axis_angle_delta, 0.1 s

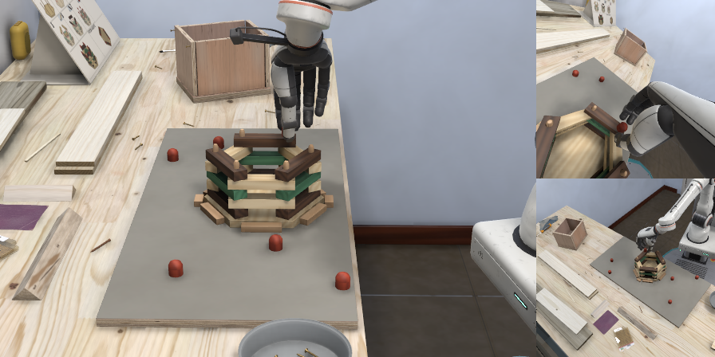R 495 -258 141, 0 0 -100, -16 -99 0, 32, tips 21 40 177, 30 93 178, 6 93 178, -18 94 173, -39 96 155. Base. Camera 829 1246 736, -18 -89 -42, -98 20 -1

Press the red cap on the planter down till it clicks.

position: 0.0 0.0 -0.1; rotation: -0.93 -0.37 -0.02 0.2; gripper: 3.2; thumb: 0.0 0.0 0.0; index: 0.0 0.0 0.0; middle: 0.0 0.0 0.0; little: 0.0 0.0 0.0
base: 0.0 0.0 0.0
